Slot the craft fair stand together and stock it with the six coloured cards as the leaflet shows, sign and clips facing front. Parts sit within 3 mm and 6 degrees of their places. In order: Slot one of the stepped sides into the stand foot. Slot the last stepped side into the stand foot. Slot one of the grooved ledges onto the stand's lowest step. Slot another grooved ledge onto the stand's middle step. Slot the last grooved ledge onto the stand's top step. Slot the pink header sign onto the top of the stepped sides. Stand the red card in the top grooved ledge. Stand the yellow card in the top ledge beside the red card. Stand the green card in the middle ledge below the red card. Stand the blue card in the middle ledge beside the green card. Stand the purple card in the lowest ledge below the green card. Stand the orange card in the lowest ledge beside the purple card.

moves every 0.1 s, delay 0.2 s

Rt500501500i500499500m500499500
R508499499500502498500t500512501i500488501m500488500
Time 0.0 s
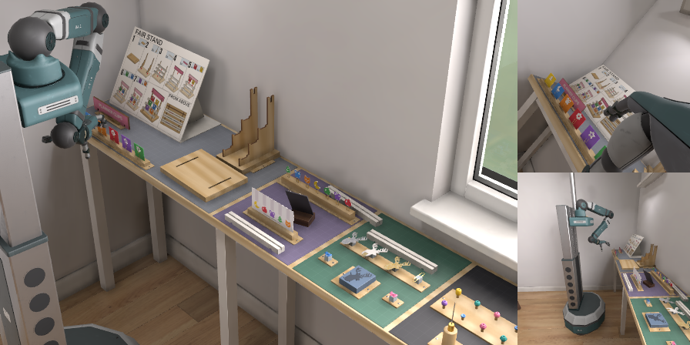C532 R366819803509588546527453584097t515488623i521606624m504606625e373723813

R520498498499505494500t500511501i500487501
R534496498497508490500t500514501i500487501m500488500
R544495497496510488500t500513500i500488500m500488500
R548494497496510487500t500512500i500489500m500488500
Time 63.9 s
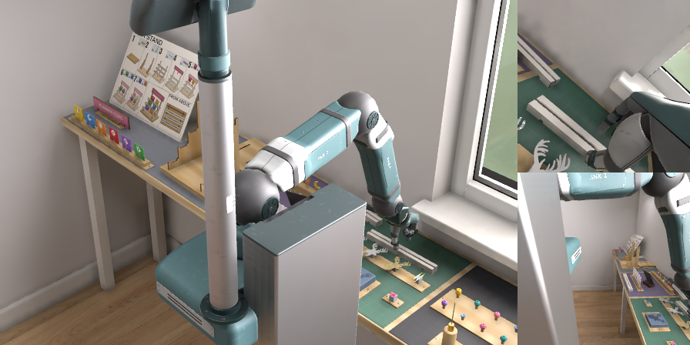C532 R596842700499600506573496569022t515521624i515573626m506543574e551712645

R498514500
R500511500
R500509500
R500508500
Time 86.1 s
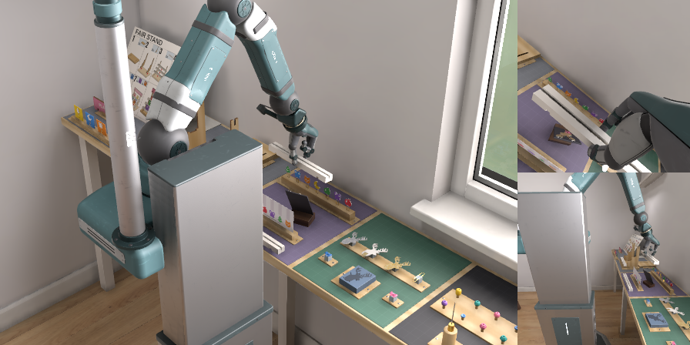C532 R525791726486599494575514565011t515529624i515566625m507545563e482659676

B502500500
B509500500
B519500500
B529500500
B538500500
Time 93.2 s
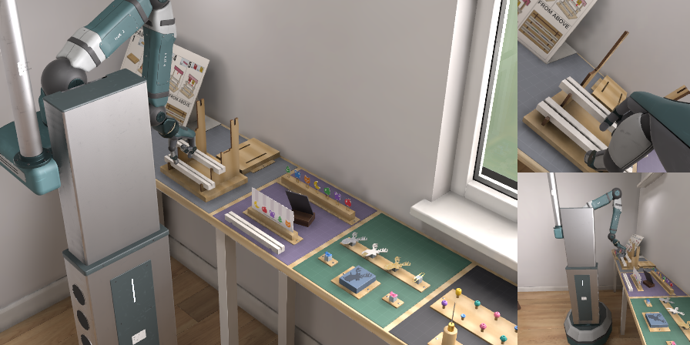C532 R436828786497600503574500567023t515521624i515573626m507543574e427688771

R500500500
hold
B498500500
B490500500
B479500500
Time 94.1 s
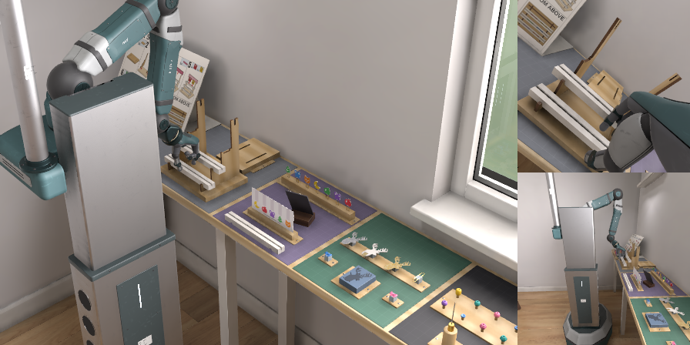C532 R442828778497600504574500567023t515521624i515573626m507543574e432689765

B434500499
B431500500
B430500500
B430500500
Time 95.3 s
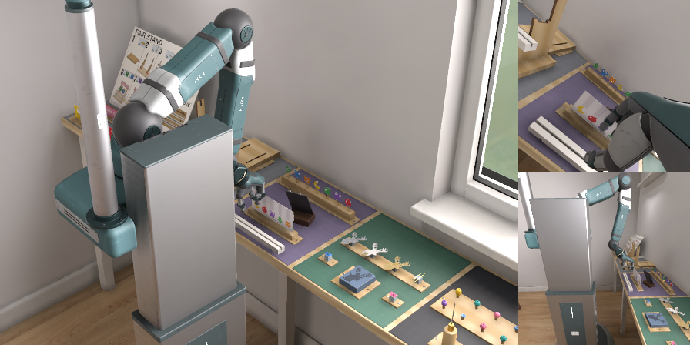C532 R491828724497600504574500567023t515521624i515573626m507543574e482689711

hold
hold
hold
hold
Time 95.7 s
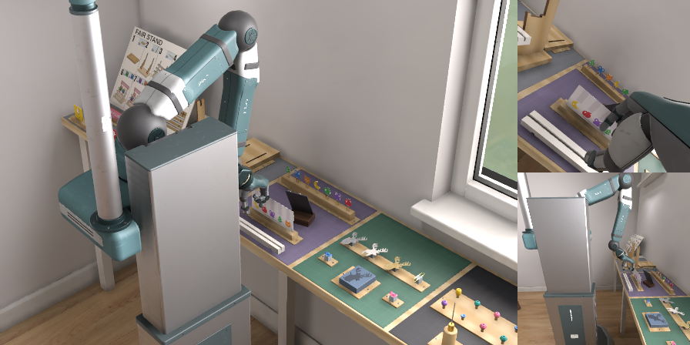C532 R493828722497600504574500567023t515521624i515573626m507543574e485689708

hold
hold
R499514500500500499500
R498528500501499499500
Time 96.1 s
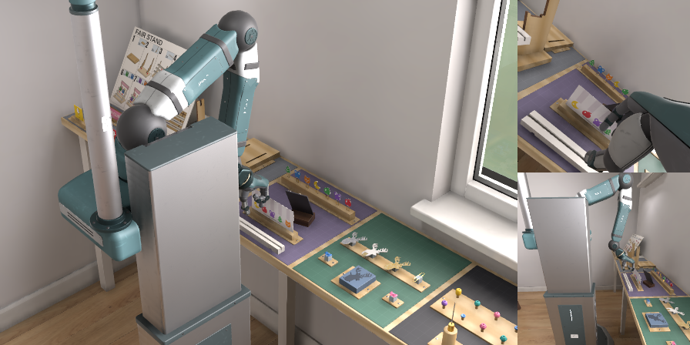C532 R493828722497600504574500567023t515521624i515573626m507543574e485689708

R498536500501499498500
R498534500501499498500
R498528499
R499520500
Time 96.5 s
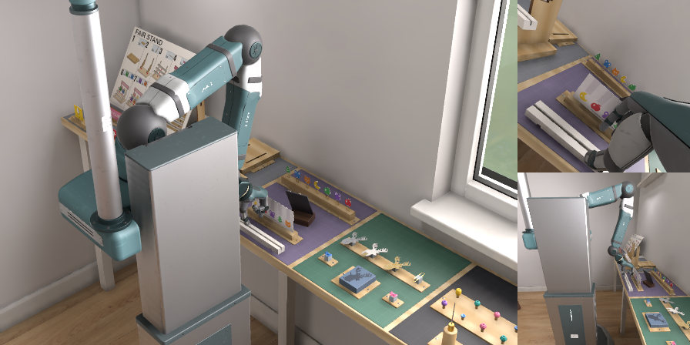C532 R493839722499600505574498568023t515521624i515573626m507543574e488699711

R500515500
R500512500
R500507500
hold
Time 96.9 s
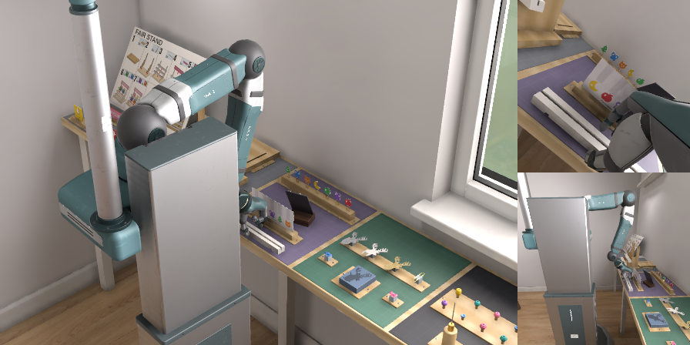C532 R492848722499600505573497568023t515521624i515573626m507543574e489710713

hold
Rt500505500i500494500
hold
Ri500494500
Rt500504500i500494500
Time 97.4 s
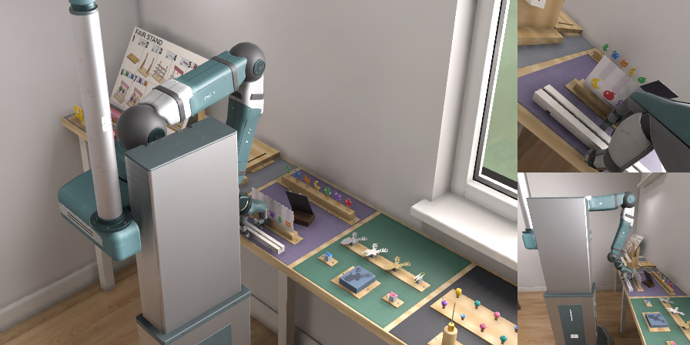C532 R492849722499600505573497568019t516523624i515570626m507543574e489712713

Ri500494500
Rt499504500i500494500
Rt499501500i500496499
Rt500506499i501493498m500500499
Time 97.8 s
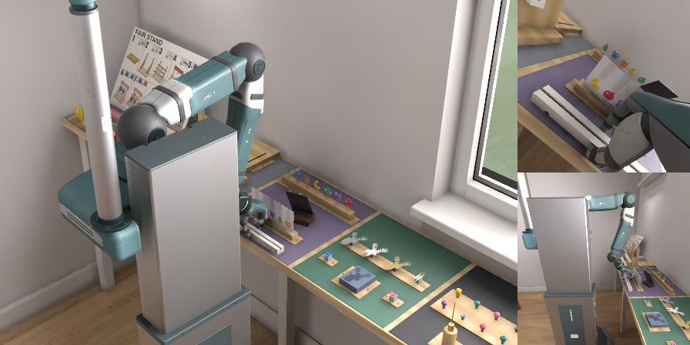C532 R492849722499600505573497568013t516526624i515565626m507543574e490712713

Rt501510497i502490496m500500497
Rt501511497
Rt501513497i501489497m500500497
Rt501512497m500500497
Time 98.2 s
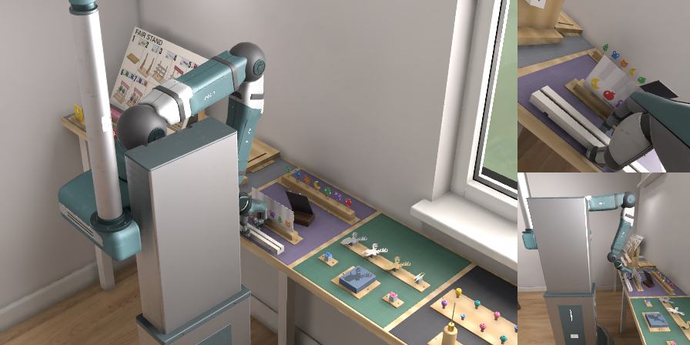C532 R492849722499600505573497568012t515527624i516563625m507544572e490712713

R500499500m500500497
R500494500i502488497m500500497
R500487500
R503478503m500500497
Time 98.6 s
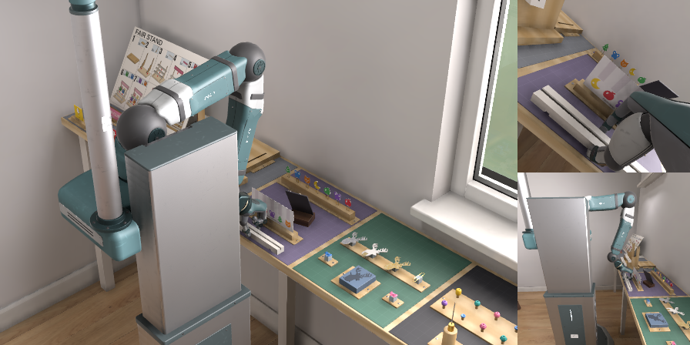C532 R492848722499600505573497568012t515528624i515563626m507544568e489711713

R507471506
R511463510m500500497
R514459513
R517457516
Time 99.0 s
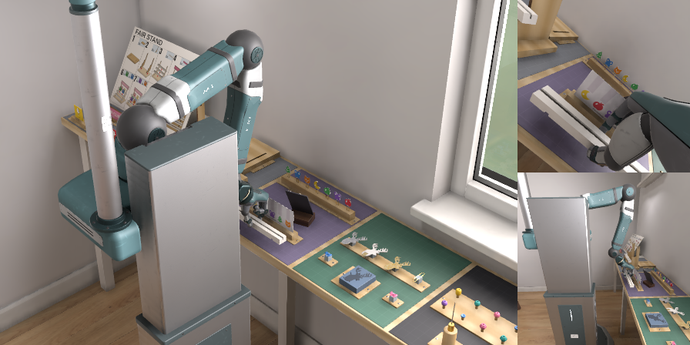C532 R494839724500600505573497568012t515528624i515563626m507544565e488703712

R519458518m500501499
R520463519
R519469518
R516476515
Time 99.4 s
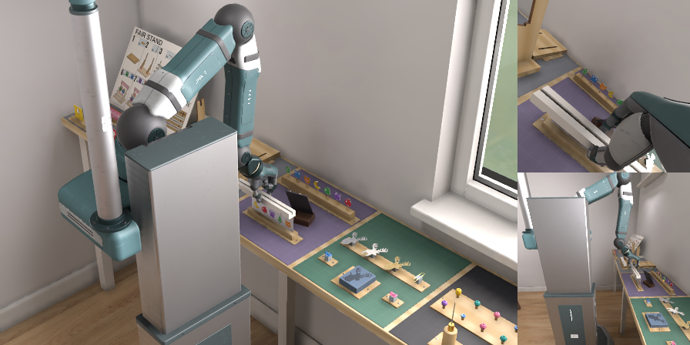C532 R501822731500600505573497568012t515528624i515563626m507544563e483684706

R513482512
R508491507
hold
hold
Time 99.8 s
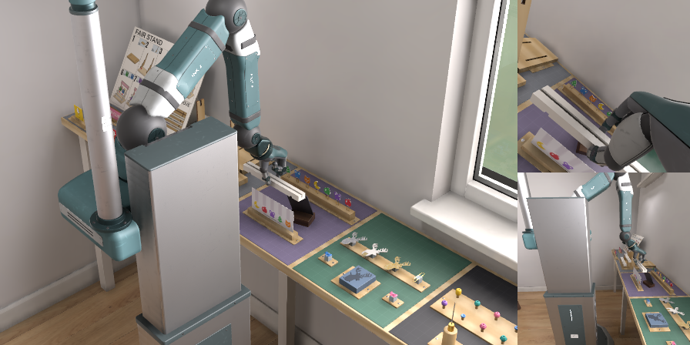C532 R507813737500600505574497568012t515528624i515563626m507545563e479675701

hold
B503500500
R500499500 B510500500
B521500500
B533500500
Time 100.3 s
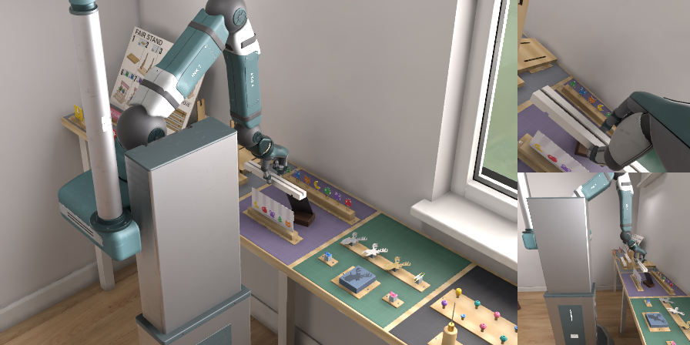C532 R507813737500600505574497568012t515528624i515563626m507545563e478674702

B544500500
B552500500
B559500500
B565500500
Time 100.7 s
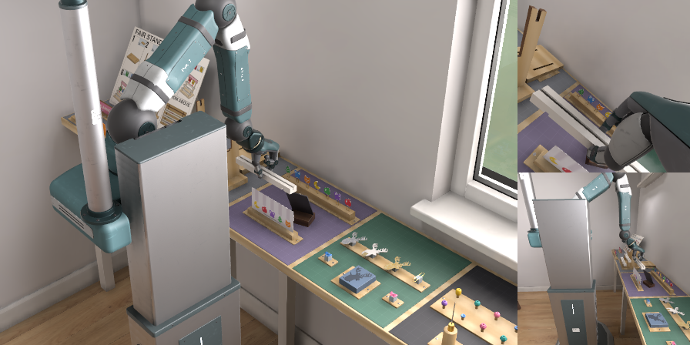C532 R500812746500600505574497568012t515528624i515563626m507545563e470674710

B569500500
B570500500
B571500500
B568500500
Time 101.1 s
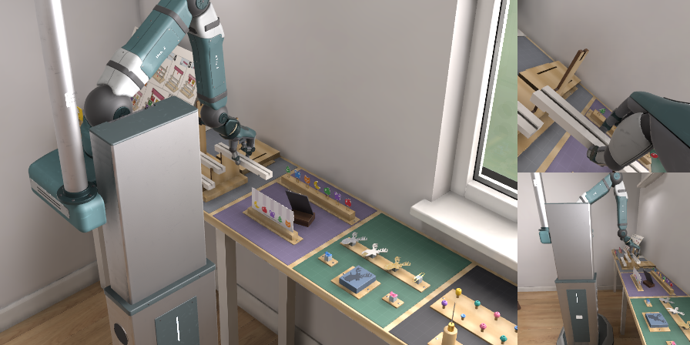C532 R482812765500600505574497568012t515528624i515563626m507545563e453674730

B564500500
B558500501
B550500501
B540500500
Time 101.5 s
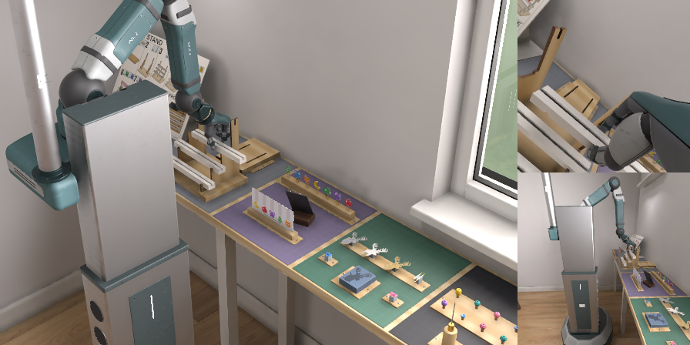C532 R463812786500600505574497568012t515528624i515563626m507545563e434674750

B530500500
B519500500
hold
hold
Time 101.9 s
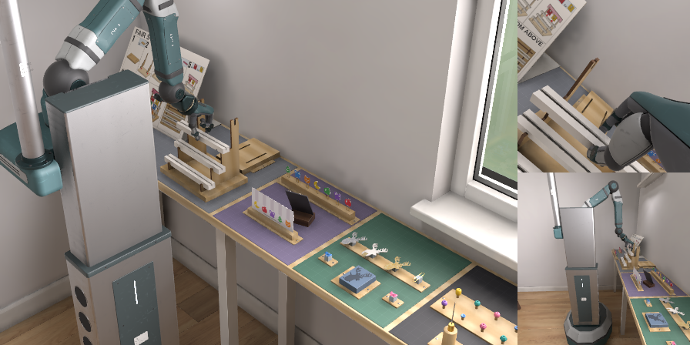C532 R451812799500600505574497568012t515528624i515563626m507545563e422674763

hold
hold
hold
Rt502511498
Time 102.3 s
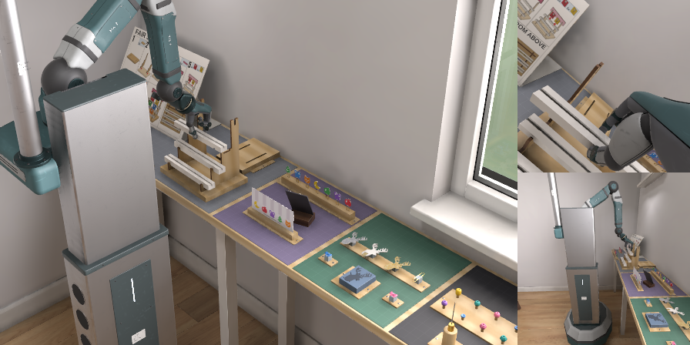C532 R450812800500600505574497568012t515528624i515563626m507545563e421674765

R503500500
R504501501
R504502503500501500500
R504502503
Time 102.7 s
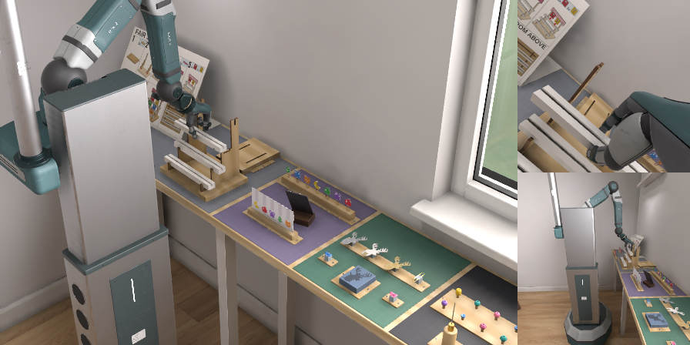C532 R450812801500600505574497568012t516527625i515563626m507545563e421674765

R505502502
R505502502
R505502503
R505502503
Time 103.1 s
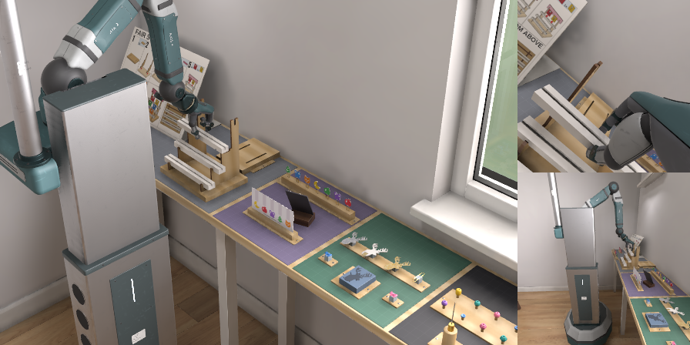C532 R452813802500600505574497567012t516527625i515563626m507545563e422675765

R504502502501501500500
R504501502
R505501502
R505501502
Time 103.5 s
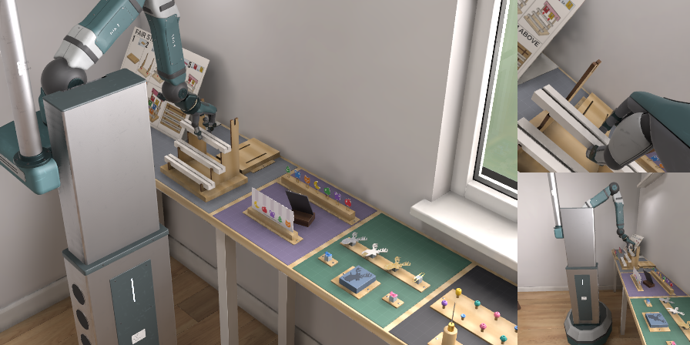C532 R454815803500600505575497566012t516527625i515563626m507545563e423677766

R505502502
R504502502500500500500
R502504501
R501505501
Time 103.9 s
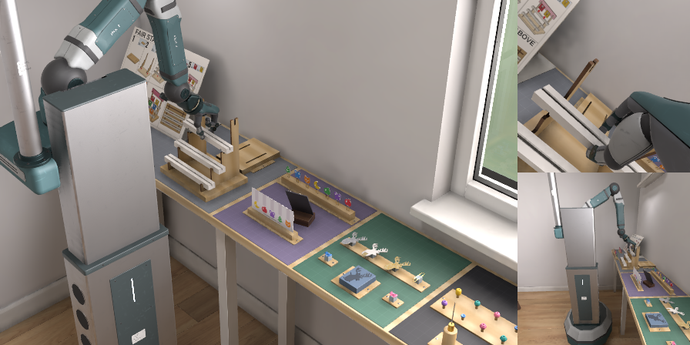C532 R456815804500600506575496566012t516527625i515563626m507545563e423678766

R500505500
R500505500
R500505500
R500505500
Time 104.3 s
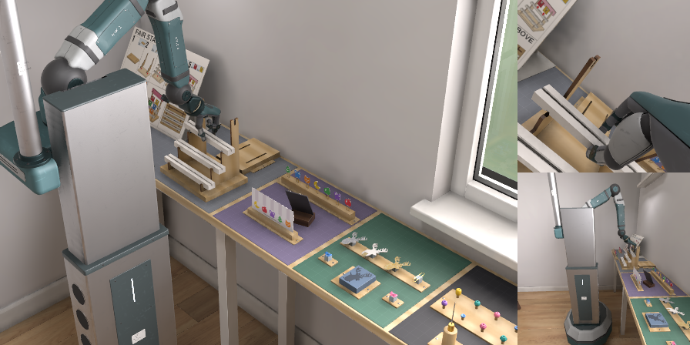C532 R457817804500600505575496566012t516527625i515563626m507545563e424679767

R499505499
R499505499
hold
hold
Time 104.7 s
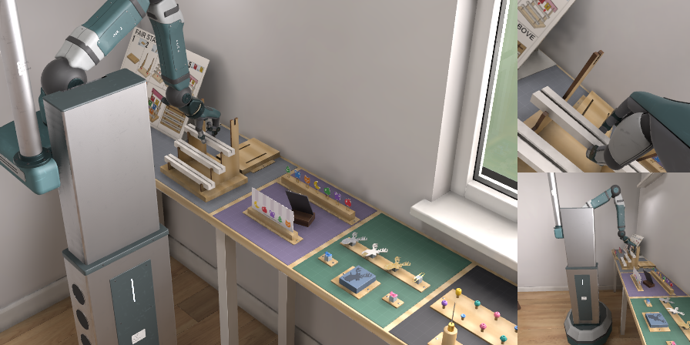C532 R457819804500600505575496566012t516527625i515563626m507545563e425681767

hold
Rt500511497i501489497
Rt500505499i501495499
Rt500499500i501500500
Rt500497500i500502500
R500501500t501495500i500504500
Rt500491500i499509499m500499503
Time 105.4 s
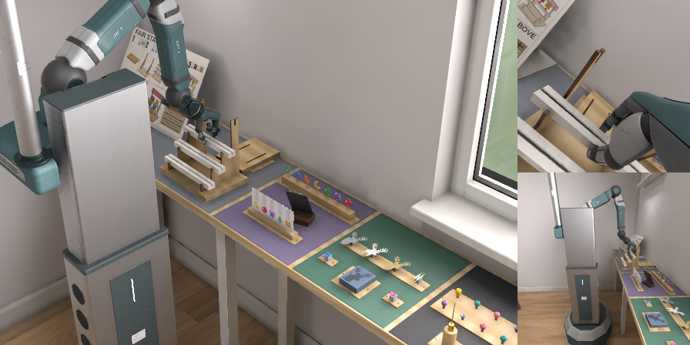C532 R457820804500600505575496566014t516527625i516565626m507545563e425682768

Rt500495500m500500506
Ri500505500m499500506
Ri500501500m499500506
R500496500i500499500m500499505
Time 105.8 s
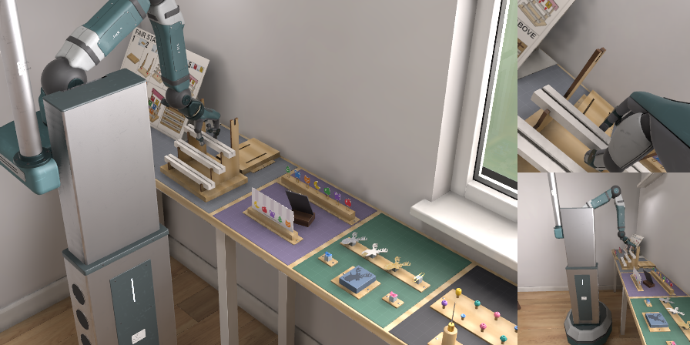C532 R456820804500600505575496566024t516520625i515572626m507544566e426682768

R500491500t500501500m500500502
R497486500501500500500m500500502
R492483501m500500502
R483486503502500502500
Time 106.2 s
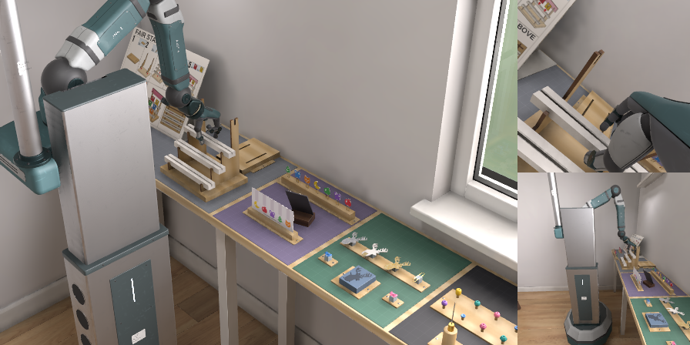C532 R457818804500600505575496566024t516520625i515573626m506543572e425681767

R474493506503500503500
R471498507503499503500
R474499506502499502500
R483499504502499502500
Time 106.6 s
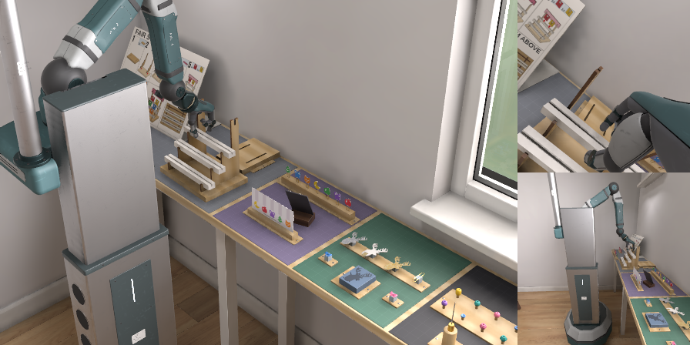C532 R449813806497600509575496566023t516521625i515573626m506543574e419675768

R492500502
hold
hold
hold
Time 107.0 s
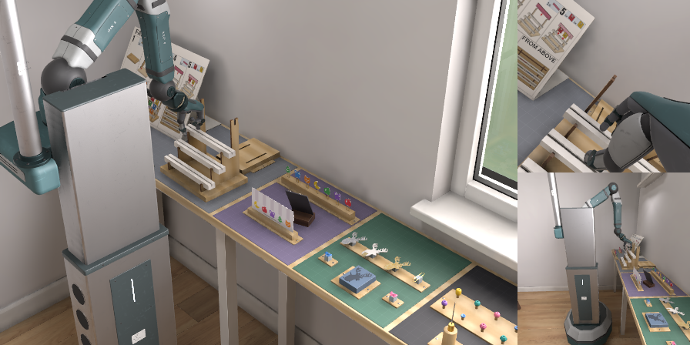C532 R443813807496599511574496567023t516521625i515573626m506543574e418675769

B503500500
B511500500
B522500500
B534500500
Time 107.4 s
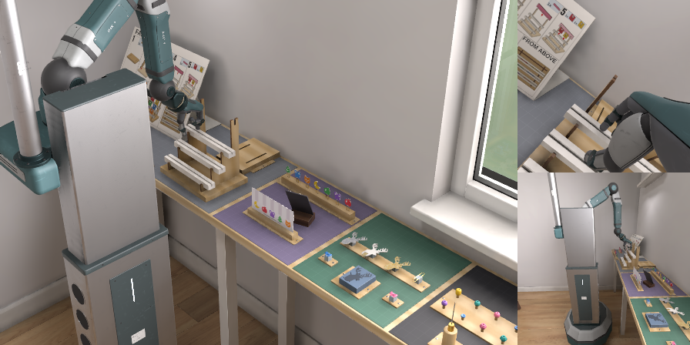C532 R442813807495599511574496567023t516521625i515573626m506543574e417675769

B544500500
B553500500
B560500500
B566500501
